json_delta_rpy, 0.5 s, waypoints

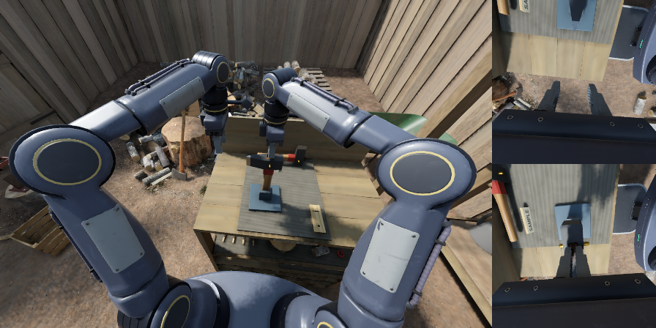R 481 -30 289, -1 -1 -100, -100 -4 1, 6. L 470 141 321, 0 1 -100, -100 -3 0, 45. Base. Camera 54 9 664, 70 8 -71, 11 -99 0

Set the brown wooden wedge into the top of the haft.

{"right": {"position": {"x": -0.5, "y": 0.3, "z": -3.0}, "rotation": {"roll": 0.5, "pitch": 0.1, "yaw": 0.0}, "grip": 0.15}, "left": {"position": {"x": -0.1, "y": -0.1, "z": 0.1}, "rotation": {"roll": 0.1, "pitch": 0.0, "yaw": 0.0}}, "base": {"forward": -0.1, "left": -0.1, "turn_left": 0.0}}
